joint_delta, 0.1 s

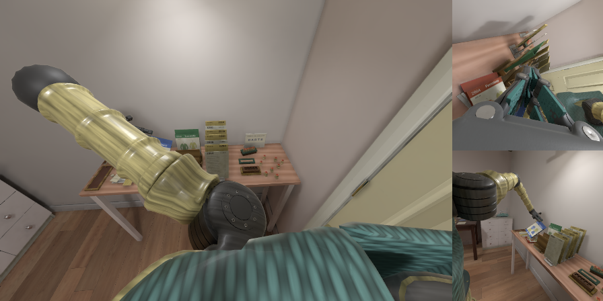R joints 115 20 -34 69 -25 -99 88, 558 -748 222, -93 -11 -34, -34 61 72, 0. Torso joints 638. Head -85 41. Camera 58 -85 714, 7 -75 -66, -100 -9 0

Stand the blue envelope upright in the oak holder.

R522469470539523510575499 E501500
